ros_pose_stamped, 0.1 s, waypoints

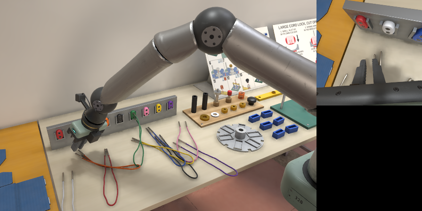R 571 -524 51, 38 -37 -85, -88 -42 -22, 13. Camera 663 232 606, -40 -77 -49, -89 46 0
pose: {position: {x: 0.5715, y: -0.5244, z: 0.0513}, orientation: {x: 0.797, y: -0.538, z: 0.271, w: 0.047}}
gripper: {position: 0.0125}

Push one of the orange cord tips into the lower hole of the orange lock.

pose: {position: {x: 0.5741, y: -0.5287, z: 0.0251}, orientation: {x: 0.791, y: -0.541, z: 0.284, w: 0.030}}
